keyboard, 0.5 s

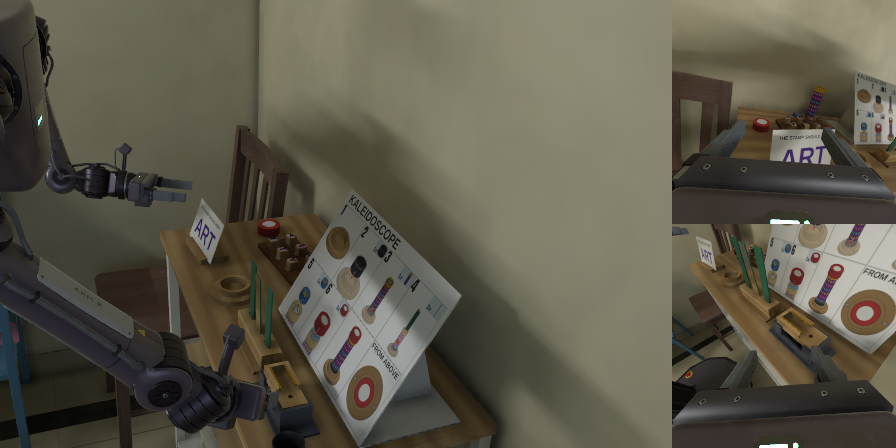R -94 727 867, 22 58 78, 96 -1 -26, 76. L -323 688 1541, 100 7 5, 7 -17 -98, 110. Base. Camera 818, 3 44 90, 100 -6 0

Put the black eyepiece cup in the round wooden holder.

R> d55 f14 s47 k13 e11 j6
